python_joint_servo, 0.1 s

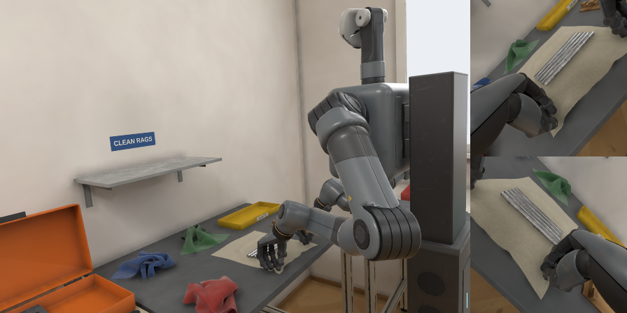R joints 4 45 -75 126 -20 -70 74, 322 -50 16, -1 -1 -100, 97 23 -1, 0, tips 16 47 120, 24 54 124, 6 53 122, -13 51 121. L joints -38 35 -36 132 -18 -49 37, 303 169 17, 0 0 -100, -99 16 0, 4, tips 17 -36 124, 24 -56 125, 6 -57 125, -14 -58 121. Torso joints 728. Base. Camera -297 927 502, 69 -71 -13, -72 -69 -8
right.servo_j([0.076, 0.791, -1.304, 2.195, -0.351, -1.216, 1.284])
right.gripper.move(0.000)
right.move_thumb(0.016, 0.047, 0.120)
right.move_index(0.024, 0.054, 0.124)
right.move_middle(0.006, 0.053, 0.122)
right.move_ring(-0.013, 0.051, 0.121)
left.servo_j([-0.672, 0.610, -0.628, 2.308, -0.311, -0.860, 0.654])
left.gripper.move(0.004)
left.move_thumb(0.017, -0.036, 0.124)
left.move_index(0.024, -0.056, 0.125)
left.move_middle(0.006, -0.057, 0.125)
left.move_ring(-0.014, -0.058, 0.121)
torso.move(0.728)
base.move(0.000, 0.000, 0.000)

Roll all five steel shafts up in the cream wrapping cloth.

right.servo_j([0.074, 0.791, -1.307, 2.194, -0.352, -1.217, 1.284])
right.move_thumb(0.021, 0.067, 0.110)
right.move_index(0.023, 0.039, 0.116)
right.move_middle(0.006, 0.048, 0.120)
left.servo_j([-0.675, 0.610, -0.628, 2.302, -0.313, -0.856, 0.655])
left.gripper.move(0.000)
left.move_thumb(0.017, -0.041, 0.124)
left.move_index(0.023, -0.049, 0.125)
left.move_middle(0.006, -0.051, 0.125)
left.move_ring(-0.014, -0.053, 0.121)
